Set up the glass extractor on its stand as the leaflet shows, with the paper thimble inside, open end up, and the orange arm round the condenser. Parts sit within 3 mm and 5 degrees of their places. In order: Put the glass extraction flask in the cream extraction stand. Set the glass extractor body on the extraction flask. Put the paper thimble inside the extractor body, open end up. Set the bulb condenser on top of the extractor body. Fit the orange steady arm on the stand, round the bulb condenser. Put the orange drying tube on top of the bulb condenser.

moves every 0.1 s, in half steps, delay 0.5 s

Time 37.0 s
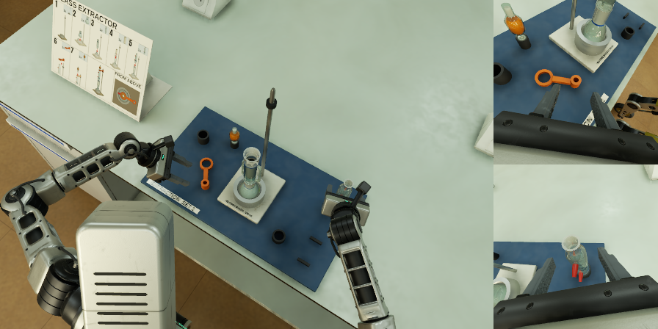C562 R579758370523564573595500470075e580736259 L468779392569572497495501400054e372740350

hold
R500500500500502500460
R500500500500502500460
R500500500500500500460
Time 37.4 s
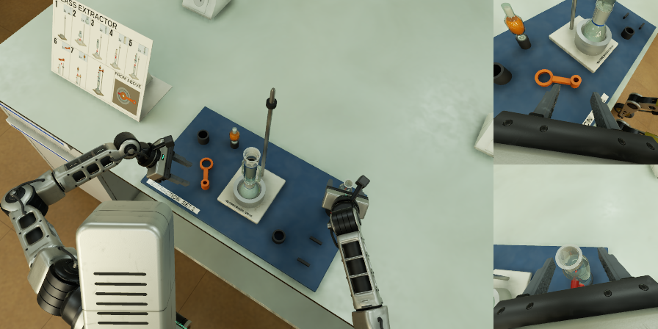C562 R581764376523564573595500470075e577738265 L468779392569572497495501400054e372740350

R500500500500500500489
hold
R501500499500500500500
hold
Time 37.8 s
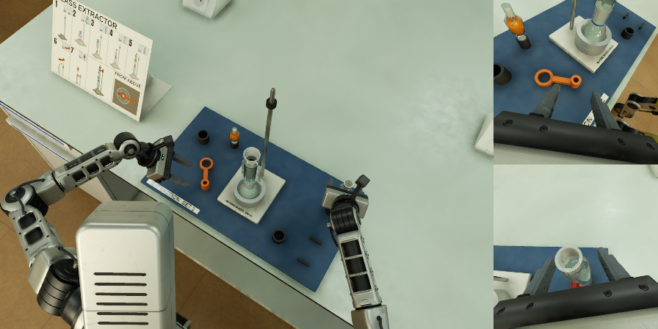C562 R581764376524564573595500469043e577738265 L468779392569572497495501400054e372740350

hold
hold
R500478500e504484502
R500456500e506476503
R496438501e505470506
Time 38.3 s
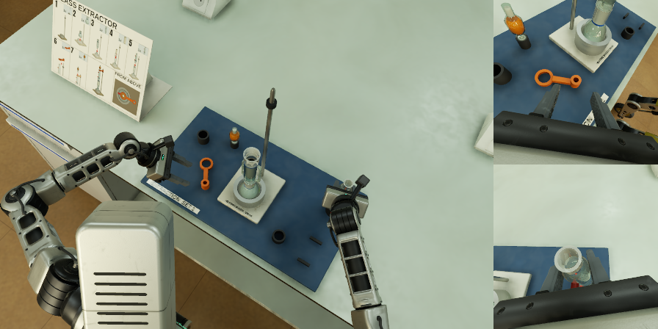C562 R581764376524564573595500469037e577738265 L468779392569572497495501400054e372740350

R489434502
R471430507
R453428511
R440424512
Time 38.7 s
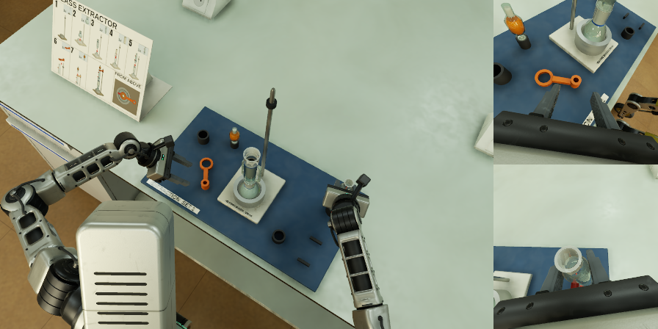C562 R582760376524564573595500469037e578736265 L468779392569572497495501400054e372740350

R436422513
R437420515
R437420515
R436422513
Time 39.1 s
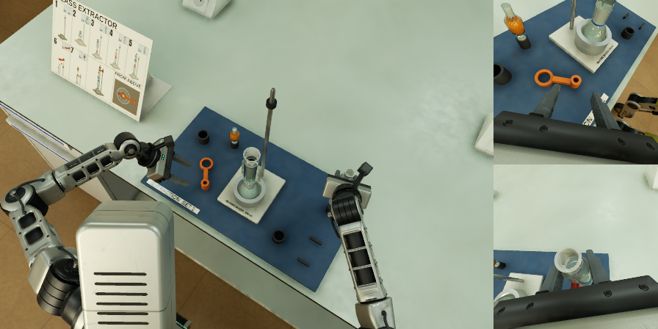C562 R577747377524564573595500469037e578731268 L468779392569572497495501400054e372740350

R436424513
R434424514
R432424514
R430426516
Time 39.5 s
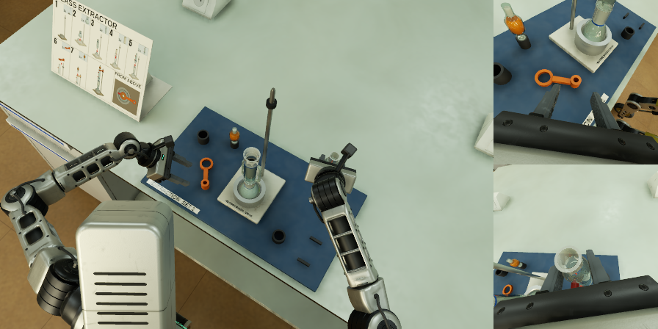C562 R564730380524564573595500469037e574723276 L468779392569572497495501400054e372740350

R430428516
R424434515
R417444517
R412462519
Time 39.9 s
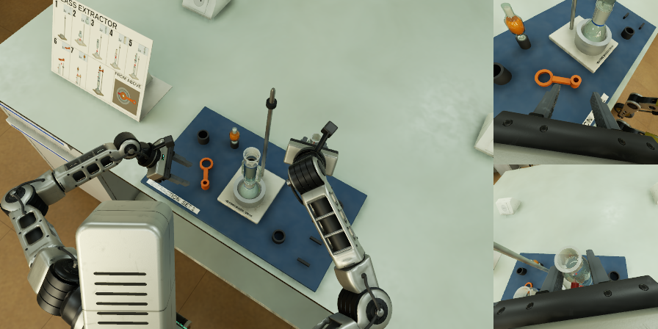C562 R549714383524564573595500469037e568713285 L468779392569572497495501400054e372740350

R412482519
R432504514
R457518510
R481514504501500501500
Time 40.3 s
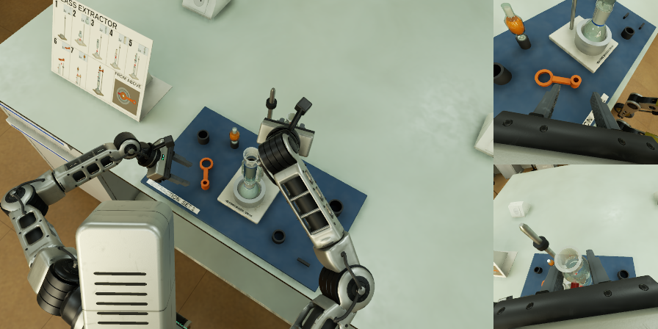C562 R533699386524564573595500469037e557702294 L468779392569572497495501400054e372740350

hold
R500500500
hold
R500502500
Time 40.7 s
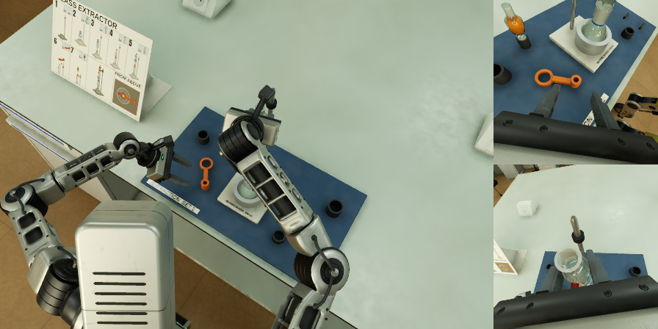C562 R517697389524564573595500469037e545696300 L467779392569572497495501400054e372740350

R501510499
R501518499
R501526499
R499530499
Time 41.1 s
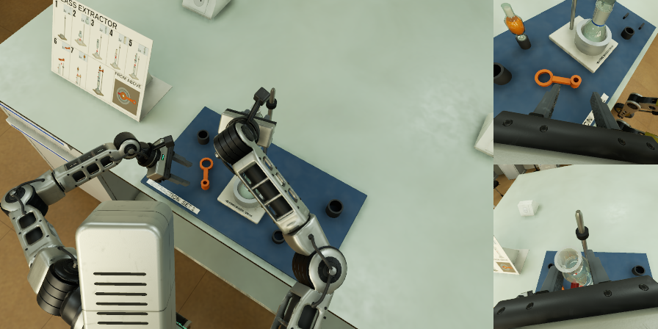C562 R515698390524564573595500469037e544697301 L468779392569572497495501400054e372740350

R500530500
R500528500499500499500
R500524500
R500518500
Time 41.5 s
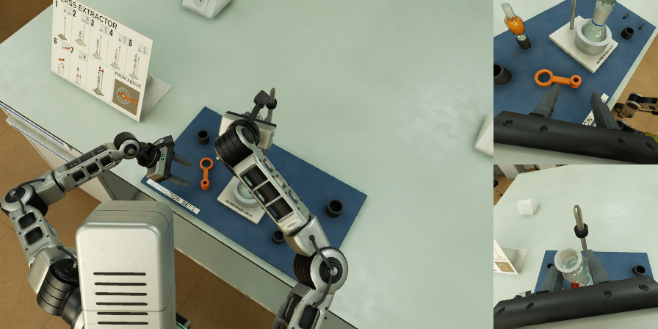C562 R516702389524564573595500469037e545700301 L468779392569572497495501400054e372740350

R500510500
hold
hold
hold
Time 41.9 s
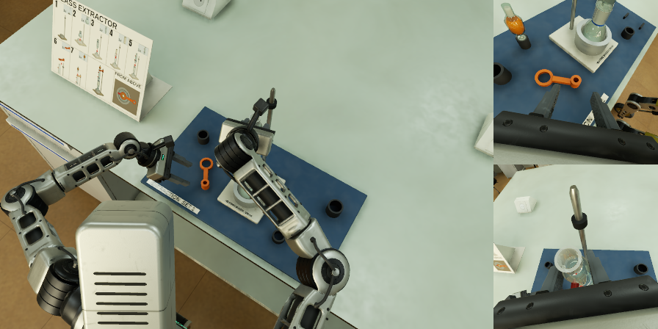C562 R515707389524564573595500469037e546702301 L468779392569572497495501400054e372740350

R500504500500500500533
hold
hold
hold
R496490490 L510510499
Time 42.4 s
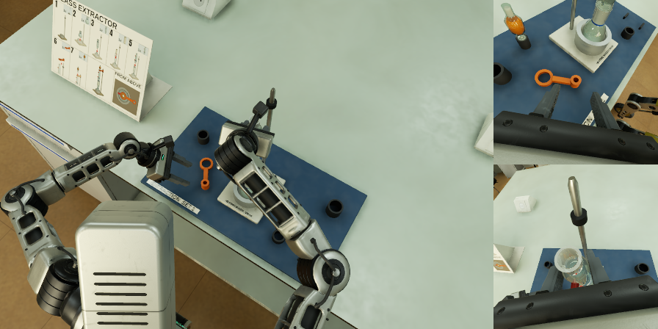C562 R515709389524564573595500469037e547704301 L468779392569572497495501400054e372740350

R491474473 L528526498
R486458450 L541540497499500501500
R484448430 L544544497
R495456418500496500500 L540542496
